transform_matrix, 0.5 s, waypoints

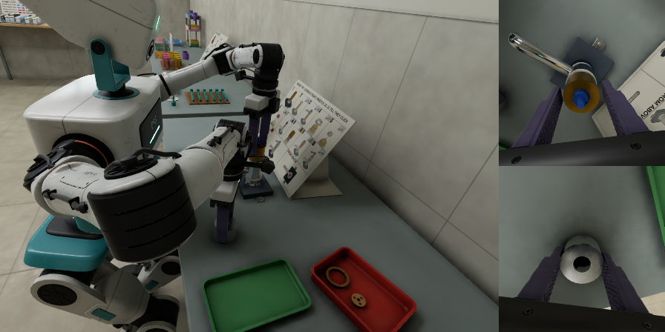R 341 -156 30, 0 0 -100, -21 -98 0, 56. L 429 62 148, 0 0 -100, 53 85 0, 59. Base. Camera 329 -649 530, 10 84 -53, 99 -6 9
right matrix: 0.978 -0.208 -0.002 0.341 -0.208 -0.978 0.004 -0.156 -0.003 -0.003 -1.000 0.030; gripper: 0.056
left matrix: -0.846 0.534 0.002 0.429 0.534 0.846 0.000 0.062 -0.002 0.001 -1.000 0.148; gripper: 0.059
base: 0.000 0.000 0.000

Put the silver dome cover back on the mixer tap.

right matrix: 0.980 -0.198 -0.002 0.342 -0.198 -0.980 0.003 -0.157 -0.003 -0.002 -1.000 0.030; gripper: 0.046
left matrix: -0.845 0.534 0.000 0.429 0.534 0.845 0.003 0.062 0.002 0.003 -1.000 0.190
base: 0.000 0.000 -0.001
